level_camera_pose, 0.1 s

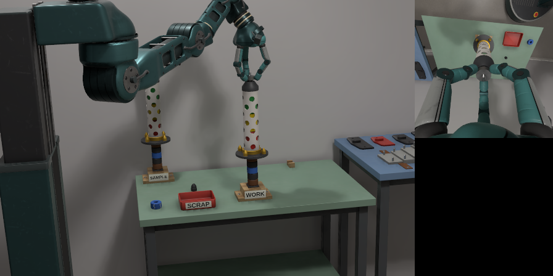R 117 326 1908, 0 100 0, -95 0 30, 27, tips 0 -22 152, 19 11 152, -19 11 152. Base. Camera 721, -1 26 96, 100 4 0
R529582727500600500405500530027t500500500i500500500m500500500 B500500500

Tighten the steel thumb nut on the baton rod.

R529582727500600500401500510031t500499499i502501500m498501500
